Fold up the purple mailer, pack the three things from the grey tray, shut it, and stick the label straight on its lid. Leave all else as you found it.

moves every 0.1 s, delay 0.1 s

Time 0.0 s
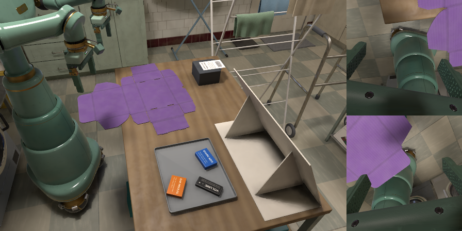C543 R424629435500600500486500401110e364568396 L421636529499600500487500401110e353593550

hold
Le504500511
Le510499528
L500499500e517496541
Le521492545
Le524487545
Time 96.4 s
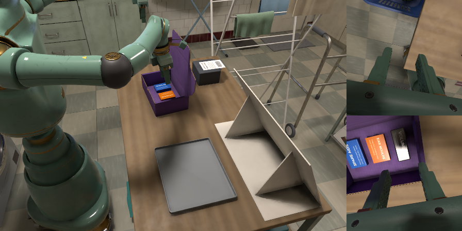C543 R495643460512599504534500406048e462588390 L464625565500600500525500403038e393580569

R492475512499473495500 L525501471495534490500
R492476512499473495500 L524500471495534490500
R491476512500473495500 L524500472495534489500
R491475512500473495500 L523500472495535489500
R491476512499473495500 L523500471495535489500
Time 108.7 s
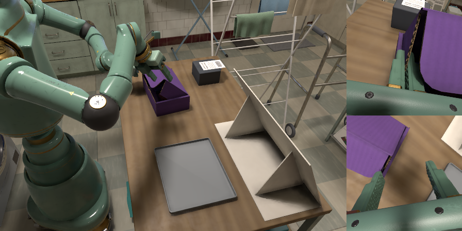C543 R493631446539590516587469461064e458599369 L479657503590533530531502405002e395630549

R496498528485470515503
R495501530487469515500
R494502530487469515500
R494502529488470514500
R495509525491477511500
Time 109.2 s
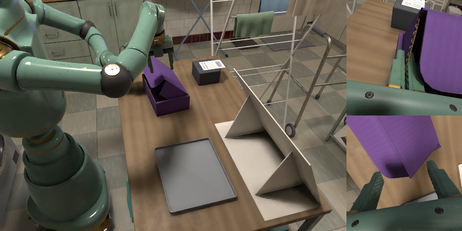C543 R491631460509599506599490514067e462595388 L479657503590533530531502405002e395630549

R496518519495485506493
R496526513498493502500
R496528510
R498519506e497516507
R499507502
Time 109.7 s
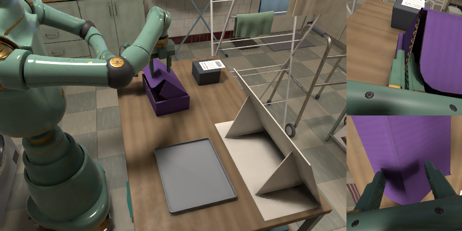C543 R489642468499600500594501533060e461598403 L479657503590533530531502405002e395630550

R500500500500500500500
hold
R500500500
hold
hold
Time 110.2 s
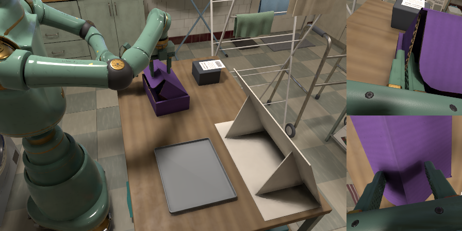C543 R489643468499600500594500533060e460600404 L479657503590533530531502405002e395630550

hold
L500500500500500501520
hold
hold
hold
L493497499
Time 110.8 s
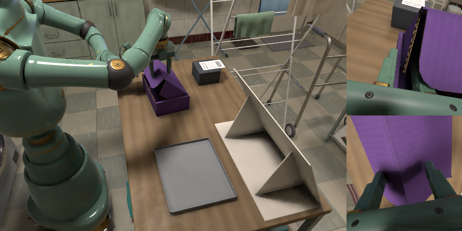C543 R489643468499600500594501533060e460600403 L479658503589534530530503405022e395630550

L481493496
L472490493e489507504
L470488491500500499500e489508502
L472488501500501506500e489502509
L476487520501502518500e488489522
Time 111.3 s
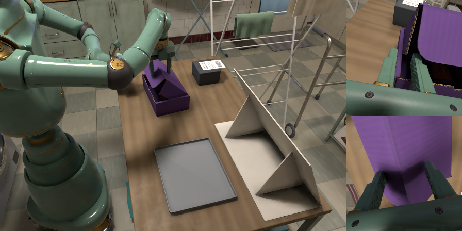C543 R489643468499600500594501533060e460600403 L468654500589535529530502405022e391632551

L483484534499502527500e492477528
L491480535494500529500e499470525
L497477532490498529500
L501475531487496529500
L502474531486494528500
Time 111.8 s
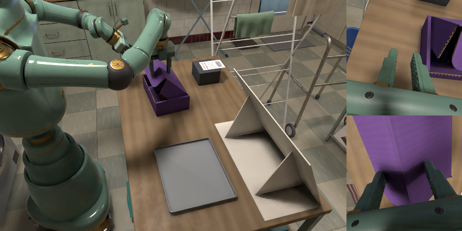C543 R489643468499600500594500533060e460600403 L462644516564573523527507404022e388622562

L502472530486494528500
L501477522489496522500
L501487511494498511500
L500496503498499503500
hold
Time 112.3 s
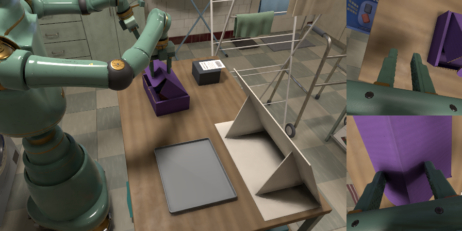C543 R489643468499600500594501533060e460600403 L463634527533594511532500405022e393606566

hold
R499501498501501496495
R499502498503501492489
R500504498505501488500
R502504499505500486492
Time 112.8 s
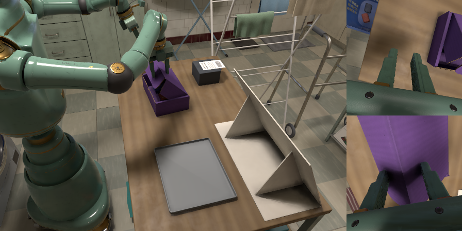C543 R489643468507600503595492532049e460601401 L463634527533594511533500405022e393605566

R503504500506500484494
R502504501506500484500
R501503501504500490500
hold
R500501500500500500497
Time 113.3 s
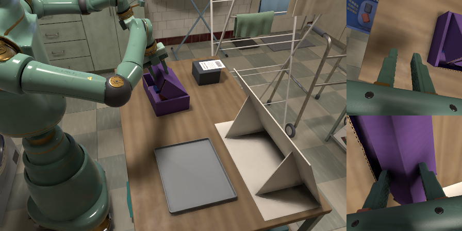C543 R490645468530595511590468530044e459608393 L463634527533594511533500405022e393605566

hold
R500500500500500500500
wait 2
R496507498502500494500
R493513497504500487503
R491516496505500484500
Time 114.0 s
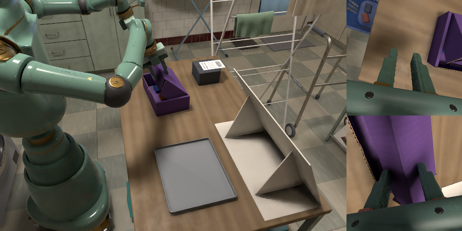C543 R490645468533594511589465530041e459609392 L463634527533594511533500405022e393605566

R492516497506500484500
R493517497506500485497
R493517498505500487500
R496511499503500492500
hold
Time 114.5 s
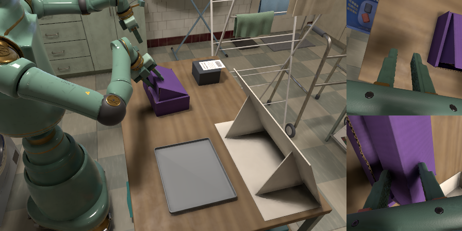C543 R486654467559579520575438525042e454620384 L463634527533594511533500405022e393605566

hold
R499501499500500500500
hold
hold
hold
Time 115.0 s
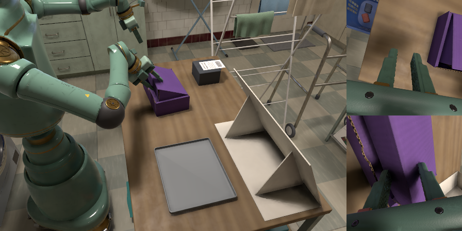C543 R486655467560577520574437524042e454620384 L463634527533594511533500405022e393605566

R496503498497500508512
R493506497494500515518
R492506497493500518500
R492507497493500519500
R492508497494500519500
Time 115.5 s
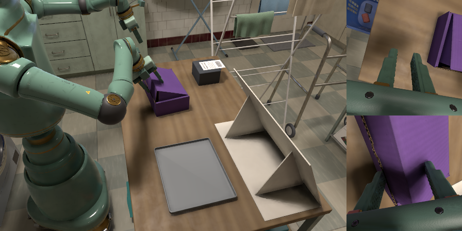C543 R483657466543589514584455528060e455618386 L463634527533594511533500405022e393605566

R493508497494500519500
R494509497493500518500
R496509498493500517500
R497511499495500514503
R498512499497500511500
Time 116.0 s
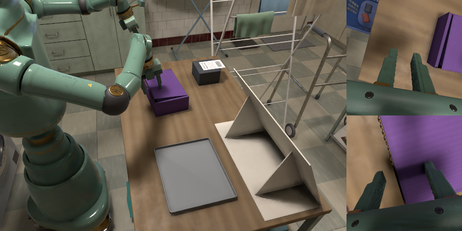C543 R480661465512599504594487532061e457614392 L463634527533594511533500405022e393605566

R499508499
hold
hold
R500478498500501500481 L521506509492499493522
R499457496500505500500 L543512520484499486500
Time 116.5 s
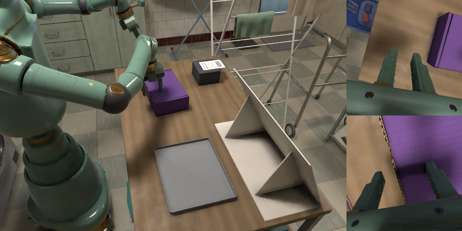C543 R480663464505600502595495532063e457615394 L464634527534593510532499405022e393605566

R495454488503516499500 L551514530479498481500
R490466479505526498500 L548511535477498478500
R488472473506532497500 L541506538477498477500
R488473473506533497500e500480466 L534501541476497476500
R488473473506533498500e498480468 L525495544476497475500
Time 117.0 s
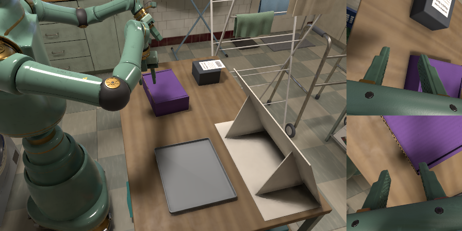C543 R475643454512599507599489487044e460600379 L489640546566571475525447419044e384623564

R489473473506533498500 L515490545475496475500
R489473472506533497500 L505483545475496475500
R488473472506533497500 L496478544475496476500
R488473472507534498500 L487473543475497476500
R489475474506531498500 L482471540477497477500
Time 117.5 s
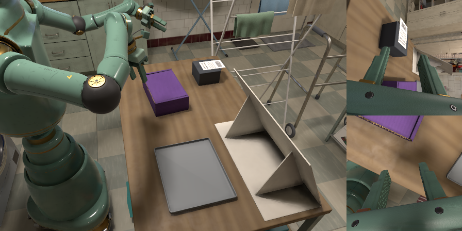C543 R470631442521597509578489438044e458590367 L492633566586528458502414448044e379629563

R493483483504520499500 L486480526485497485500
R497493493
R500499498500502500500
L501499500500500499500
hold
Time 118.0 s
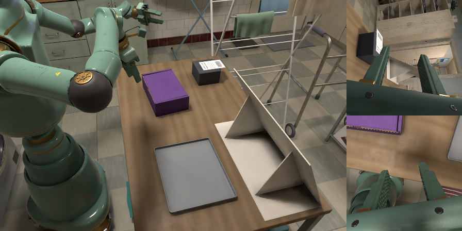C543 R468625436525597508560491421044e455583360 L488626575590505458488407464044e377633561

hold
hold
hold
L500500499
R499499500
L500499499
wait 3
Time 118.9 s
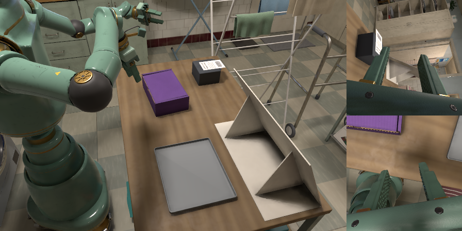C543 R468625436525596508560491421044e455583360 L488626575590505457488407464044e377633561

B500501499
B500505494
B501512488
B501519481
B501525474
B501531468
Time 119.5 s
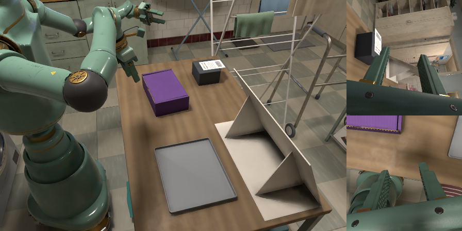C543 R466625436525596508558491419044e451583361 L491626574589505455487408464044e380633564

B502536463
B503542457
B503547452
B503551448
B504554444
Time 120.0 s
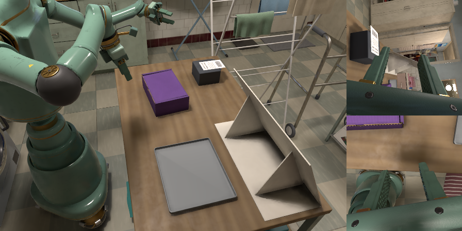C543 R459625439526596504546491411044e434583367 L504626573582505442482408467044e392633578

B504557441
B504560439
B505561438
B505562436
B505562436
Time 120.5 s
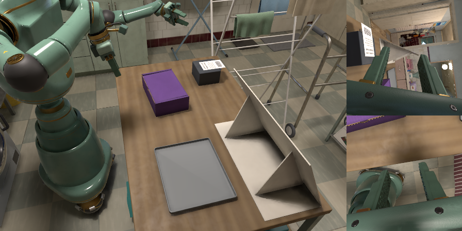C543 R450625446526596498526491404044e410583380 L522626567567504426475408471044e414633596

B505562436
B505561438
L500500500 B504559440
B504556443
B504553446
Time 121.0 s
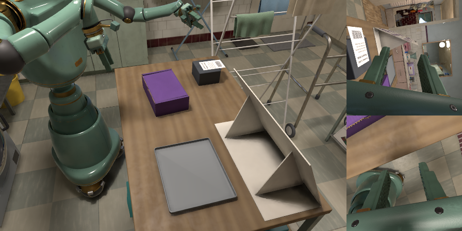C543 R442625455525596492503491400044e388583400 L539626556549504413469407478044e441633609

B503549450
B503545454
B502540459
B502534465
B501528471
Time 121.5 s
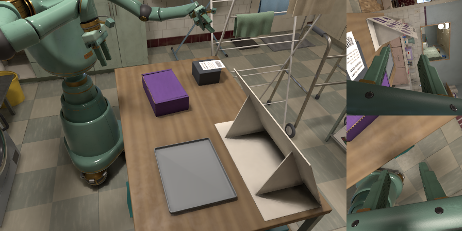C543 R437625463523596488485491401044e374583419 L551626545533504406466407484044e463633615

B501522477
B501516484
B500509491
hold
hold
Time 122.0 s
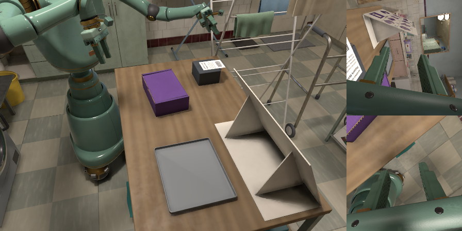C543 R436625467522596486478491403044e369583427 L555626540525504403465407486044e473633616

hold
hold
hold
hold
hold
